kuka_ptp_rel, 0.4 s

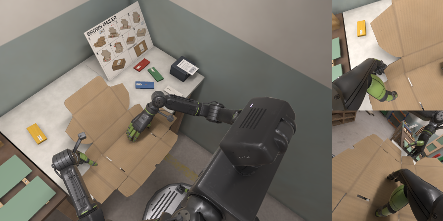R joints 29 25 -35 93 64 -75 -52, 450 -84 815, 6 2 -100, 10 100 2, 96, tips 16 -10 123, 21 98 126, 5 105 125, -13 105 122, -28 102 104. L joints 40 30 -30 80 54 -87 35, 523 188 859, -42 -38 -82, -89 -1 46, 66, tips 15 -6 125, 21 -87 125, 4 -88 125, -12 -88 122, -28 -90 109. Torso joints 451. Base. Camera 123 365 1883, 24 -50 -83, -80 -59 13

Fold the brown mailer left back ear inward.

R: PTP_REL {A1 0.07, A2 -0.05, A3 0.01, A4 -0.22, A5 0.07, A6 0.01, A7 -0.14}
R: GRIP(82.0)
R: SET_middle({middle_x -0.1, middle_y -1.0, middle_z 0.6})
L: PTP_REL {A1 -8.76, A2 3.43, A3 1.08, A4 21.49, A5 -7.70, A6 -0.36, A7 16.29}
